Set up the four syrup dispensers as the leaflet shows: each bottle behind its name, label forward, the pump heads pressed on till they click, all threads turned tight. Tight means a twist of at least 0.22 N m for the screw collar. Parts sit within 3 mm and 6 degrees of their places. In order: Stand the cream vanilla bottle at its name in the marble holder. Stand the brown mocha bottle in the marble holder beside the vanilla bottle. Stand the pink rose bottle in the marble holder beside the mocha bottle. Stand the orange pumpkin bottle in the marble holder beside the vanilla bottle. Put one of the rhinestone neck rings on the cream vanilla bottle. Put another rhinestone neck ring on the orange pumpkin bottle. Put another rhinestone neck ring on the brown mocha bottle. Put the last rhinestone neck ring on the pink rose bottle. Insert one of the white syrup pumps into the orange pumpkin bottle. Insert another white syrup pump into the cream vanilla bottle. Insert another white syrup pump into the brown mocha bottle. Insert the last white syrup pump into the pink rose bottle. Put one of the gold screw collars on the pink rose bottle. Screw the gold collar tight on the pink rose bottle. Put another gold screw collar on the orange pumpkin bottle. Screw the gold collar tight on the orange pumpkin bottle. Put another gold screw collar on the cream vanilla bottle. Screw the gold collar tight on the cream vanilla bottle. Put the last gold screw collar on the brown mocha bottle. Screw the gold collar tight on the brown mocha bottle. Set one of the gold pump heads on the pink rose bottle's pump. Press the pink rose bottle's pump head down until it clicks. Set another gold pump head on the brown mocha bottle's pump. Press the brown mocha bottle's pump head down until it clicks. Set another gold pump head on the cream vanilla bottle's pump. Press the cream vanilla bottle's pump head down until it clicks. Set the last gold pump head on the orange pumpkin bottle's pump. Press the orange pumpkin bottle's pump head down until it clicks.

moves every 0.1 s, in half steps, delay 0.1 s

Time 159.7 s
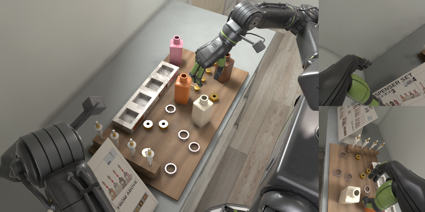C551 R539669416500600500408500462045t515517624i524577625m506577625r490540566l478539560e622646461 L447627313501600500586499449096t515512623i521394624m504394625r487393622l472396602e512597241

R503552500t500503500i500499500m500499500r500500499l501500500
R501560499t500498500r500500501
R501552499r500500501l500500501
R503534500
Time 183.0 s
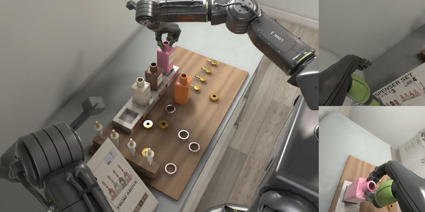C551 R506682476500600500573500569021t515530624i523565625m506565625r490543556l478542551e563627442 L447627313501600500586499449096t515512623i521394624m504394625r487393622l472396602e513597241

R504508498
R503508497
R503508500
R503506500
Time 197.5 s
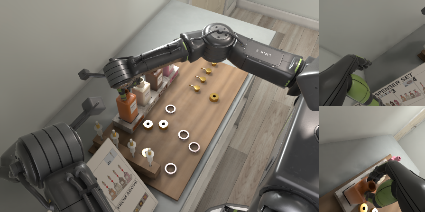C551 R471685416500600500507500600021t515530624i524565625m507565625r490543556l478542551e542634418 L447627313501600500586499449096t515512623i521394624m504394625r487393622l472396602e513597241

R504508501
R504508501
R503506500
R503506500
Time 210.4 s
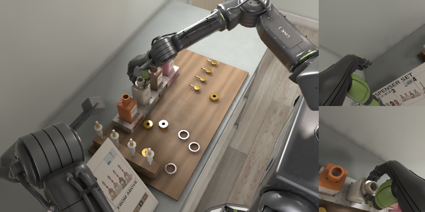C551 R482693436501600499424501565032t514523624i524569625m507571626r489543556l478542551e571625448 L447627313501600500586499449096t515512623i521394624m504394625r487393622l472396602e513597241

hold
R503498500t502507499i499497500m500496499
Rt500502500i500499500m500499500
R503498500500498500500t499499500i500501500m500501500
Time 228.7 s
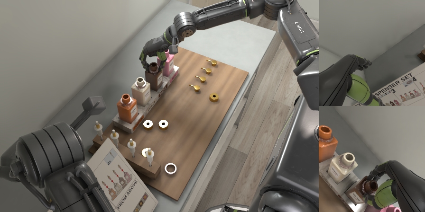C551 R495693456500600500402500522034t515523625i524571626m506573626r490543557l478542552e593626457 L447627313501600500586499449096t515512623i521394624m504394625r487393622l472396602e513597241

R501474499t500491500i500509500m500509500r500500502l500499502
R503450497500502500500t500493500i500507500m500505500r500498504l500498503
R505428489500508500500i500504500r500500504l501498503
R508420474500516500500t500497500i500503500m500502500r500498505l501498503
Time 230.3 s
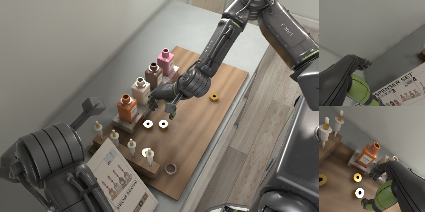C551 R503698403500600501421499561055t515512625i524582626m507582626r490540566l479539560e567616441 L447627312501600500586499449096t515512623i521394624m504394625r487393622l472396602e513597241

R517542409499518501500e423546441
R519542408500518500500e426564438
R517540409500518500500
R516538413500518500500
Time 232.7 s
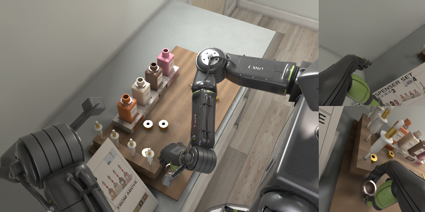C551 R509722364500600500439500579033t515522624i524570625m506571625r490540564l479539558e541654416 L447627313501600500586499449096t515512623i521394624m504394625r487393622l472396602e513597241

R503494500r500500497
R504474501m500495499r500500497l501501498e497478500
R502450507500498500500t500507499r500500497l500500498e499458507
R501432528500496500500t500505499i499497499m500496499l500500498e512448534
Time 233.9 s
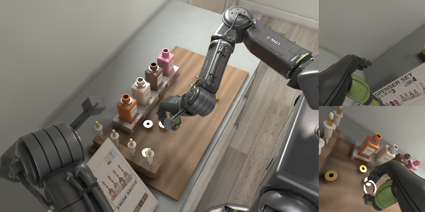C551 R508699398500600500433500574033t515523624i524570625m507571625r490542557l479541552e563636444 L447627313501600500586499449096t515512623i521394624m504394625r487393622l472396602e513596241

R498468600500496500500r500501499
R500470602501496501500t500506499i500497499m500496498
R501470600501496501500
R500468599499494501500t500508499i500496499m500495498
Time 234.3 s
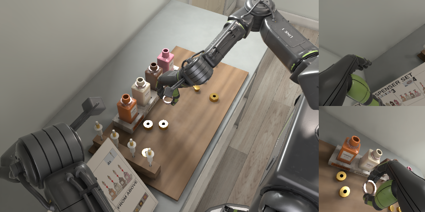C551 R507692420500600500431500572033t515523624i523570625m507571625r490543556l478541551e580633454 L447627313501600500586499449096t515512623i521394624m504394625r487393622l472396602e513597241

R498468598t500509499
R498468598501496501500t501510498
R500470599501494501500
R500470599500494500500e538494506
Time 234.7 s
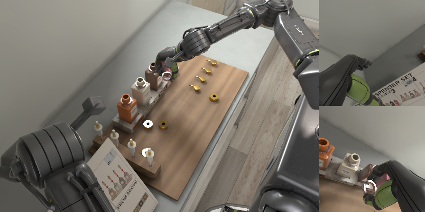C551 R507686442500600500428500569033t515523624i524570625m507571625r490543556l478541551e594633459 L447627313501600500586499449096t515512623i521394624m504394625r487393622l472396602e513597241

R500468599500496500500e530492503
R500468596501496501500e520496502
R498470589501496501500
R499478565
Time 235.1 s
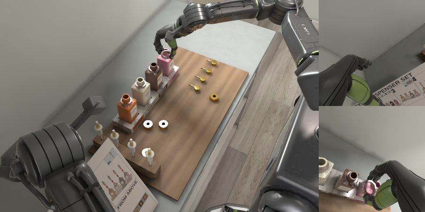C551 R506680461500600500426500567032t515523624i524570625m507571625r490543556l478541551e601632460 L447627313501600500586499449096t515512623i521394624m504394625r487393622l472396602e513597241

R501486540501498501500
R501490523t501508499i499497500
R502494516t501506499i499498500m499496499
R502496507500500500500l500500501
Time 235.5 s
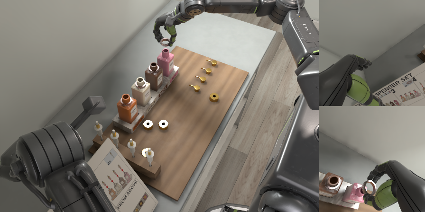C551 R506676475500600500424500565033t515523624i524570625m507571625r490543556l478541551e602632460 L447627313501600500586499449096t515512623i521394624m504394625r487393622l472396602e513597241

Rr500500501
Rt500506499
hold
hold
hold
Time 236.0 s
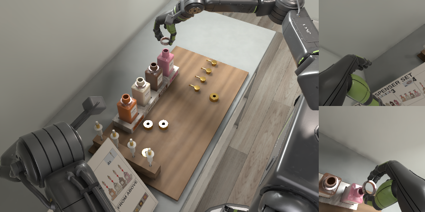C551 R506676476500600500424500565033t515522624i523570625m506571625r490543557l478541552e602632460 L447627313501600500586499449096t515512623i521394624m504394625r487393622l472396602e513597241

R503496497
hold
hold
R501498499
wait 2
R503514500499500501500
R503530500496500502500t499506499m501497500
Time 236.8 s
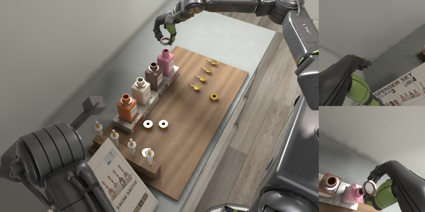C551 R506676476500600500424500565033t515522624i523570625m506571625r490543557l478541552e602632460 L447627313501600500586499449096t515512623i521394624m504394625r487393622l472396602e513597241

R504536501
R504534501499500501500
R503526500499500501500
R503520497
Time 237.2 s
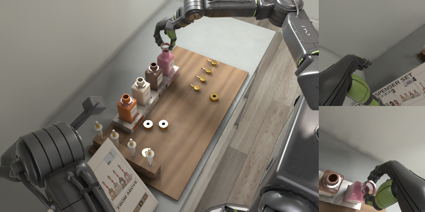C551 R506683476499600498424501565033t514522624i523570625m507571626r490543557l478541552e603636461 L447627313501600500586499449096t515512623i521394624m504394625r487393622l472396602e513597241

R501514499
R501510499
R501504499
R501500499
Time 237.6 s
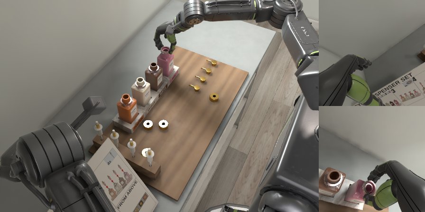C551 R506687476499600498424501565033t514522624i523570625m507571626r490543557l478541552e603637461 L447627313501600500586499449096t515512623i521394624m504394625r487393622l472396602e513597241

hold
hold
R503508500
R503520500
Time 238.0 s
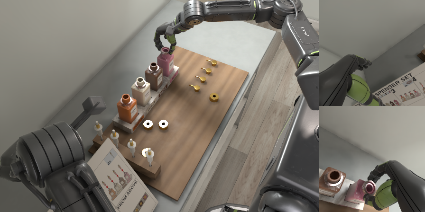C551 R506688476499600498424501565033t514522624i523570625m507571626r490543557l478541552e603637461 L447627313501600500586499449096t515512623i521394624m504394625r487393622l472396602e513597241

R503524500e500502500
R501520499t501506499m499496498
R501510499
hold
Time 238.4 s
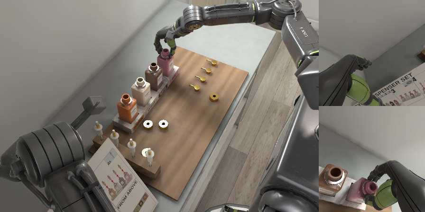C551 R506693476499600498424501565033t514522624i523570625m506571625r490543557l478541552e603638461 L447627313501600500586499449096t515512623i521394624m504394625r487393622l472396602e513597241

hold
Rt501505499m500497499
R501498499500498500500t500502500i500499500m500499500
Rt500499500i500501500m500501500
R501494499t500497500i500503500m500503500
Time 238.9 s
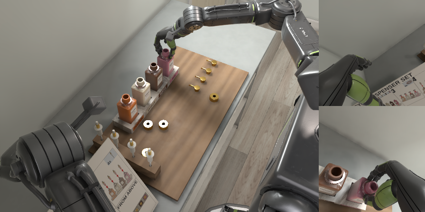C551 R506693476499600498424501565034t515522624i523570625m506571625r490543557l478541552e603638461 L447627313501600500586499449096t515512623i521394624m504394625r487393622l472396602e513597241

R501476499501502499500t500495500i500506500m500506500
R500454494503502500500t500501500i501500500m500501500r500498509l501498508
R487448473503500500500t501507500i500496500m500497500r500498508l501498507
R472456448504498498500t501505500r500499507l501498506
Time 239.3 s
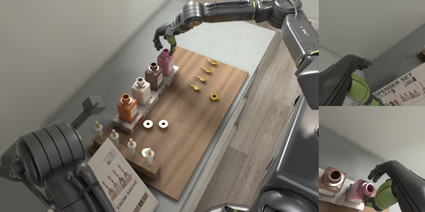C551 R506687475499600499424500565039t515520624i524573625m506575625r490541562l479540556e602637461 L447627313501600500586499449096t515512623i521394624m504394625r487393622l472396602e513597241

R458474428i500499500m500499500
R450488416500498500500t500506499i500497500m500498500r500500499l500500499e436482483
R445496412t499500500i501500500r500499500l500501500
R447494411t500499500
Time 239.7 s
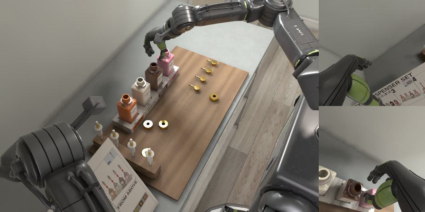C551 R495682459500600500423500564029t515526624i524569625m506571625r490541565l479539559e592633458 L447627313501600500586499449096t515512623i521394624m504394625r487393622l472396602e513597241

R448496412500498500500i500501500r500500501l500500501
R448496412e425492465
R448496412e425490460
R448494412500498500500e425490454
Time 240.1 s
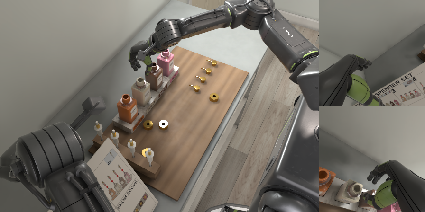C551 R483682439500600500423500563031t515524624i524570625m506570625r490540566l478539560e577631452 L447627313501600500586499449096t515512623i521394624m504394625r487393622l472396602e513597241

R448496412e431494451
R448496412e431498445
R450496414500498500500e435498441
R448494415
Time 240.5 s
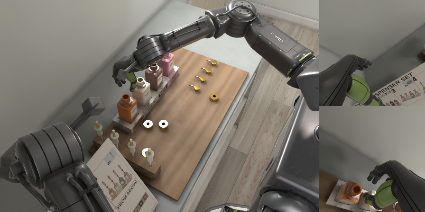C551 R471681419501600500422500563031t515524624i524570625m506570625r490540566l478539560e561630441 L447627312501600500586499449096t515512623i521394624m504394625r487393622l472396602e513597241

R447496414
R448496412499498501500
R451496415
R454494421500498503500
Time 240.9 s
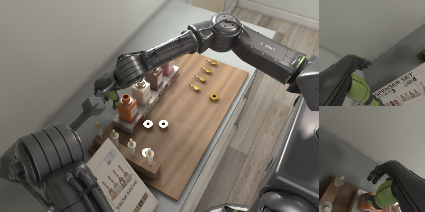C551 R458681400501600500421501562031t515524624i524570625m506570625r490540566l478539560e547630425 L447627312501600500586499449096t515512623i521394624m504394625r487393622l472396602e513597241

R466496440
R479498464e476518455
R490498479e488512472
R495498487e492502479
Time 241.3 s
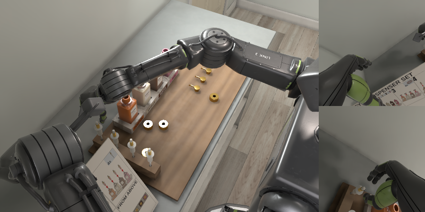C551 R451680389500600500421500561031t515524624i524570625m506570625r490540566l478539560e539633412 L447627312501600500586499449096t515512623i521394624m504394625r487393622l472396602e513597241

Re495500487
hold
hold
hold
hold
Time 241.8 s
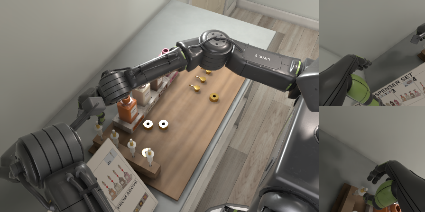C551 R450680387500600500421500561031t515524624i524570625m506570625r490540566l478539560e538633409 L447627313501600500586499449096t515512623i521394624m504394625r487393622l472396602e513597241

hold
R504498504
hold
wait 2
R504516501t500505500i500495500m500496500
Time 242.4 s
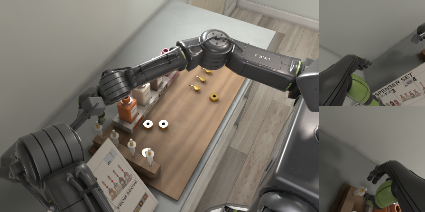C551 R450680387500600500421500561031t515524624i524570625m506570625r490540566l478539560e539633410 L447627313501600500586499449096t515512623i521394624m504394625r487393622l472396602e513597241

R504534501
R504540501m500496500
R504536501t500503500m500499500
R504520501t500507498i499496499m500497499r500500498l501500498e500520500
